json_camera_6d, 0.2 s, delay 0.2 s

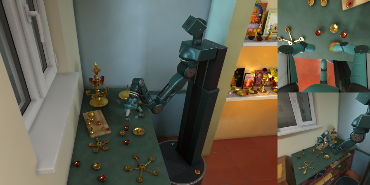R -54 172 1326, -10 91 40, 38 -34 86, 51, tips 0 -34 139, 29 17 139, -29 17 139. Base. Camera 1019, 3 -86 -51
{"arm": {"position": [-0.054, 0.172, 1.326], "rotation": [-0.921, -0.238, 0.310, 0.378, -0.340, 0.861], "gripper": 0.051, "thumb": [0.000, -0.034, 0.139], "index": [0.029, 0.017, 0.139], "middle": [-0.029, 0.017, 0.139]}, "base": [0.000, 0.000, 0.000]}

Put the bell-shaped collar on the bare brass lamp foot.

{"arm": {"position": [-0.055, 0.204, 1.345], "rotation": [-0.920, -0.239, 0.310, 0.378, -0.339, 0.862], "gripper": 0.052, "thumb": [0.000, -0.034, 0.139], "index": [0.030, 0.017, 0.139], "middle": [-0.030, 0.017, 0.139]}, "base": [0.000, 0.000, 0.000]}
